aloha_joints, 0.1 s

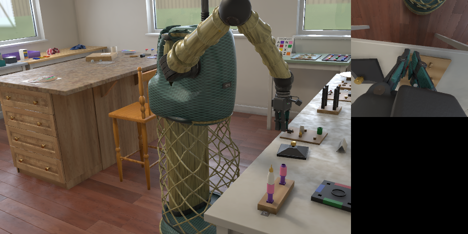R joints 123 10 52 128 -78 -48 -86, 481 75 50, 1 -1 -100, -15 99 -1, 9. Torso joints 638. Base. Camera 1441 -1271 655, -76 57 -32, 62 79 -5
[2.151, 0.169, 0.913, 2.228, -1.366, -0.841, -1.503, 0.08, 0.638, 0.000, 0.000, 0.000]

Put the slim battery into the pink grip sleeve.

[2.235, 0.174, 0.887, 2.242, -1.355, -0.874, -1.288, 0.00, 0.639, 0.000, 0.000, 0.000]
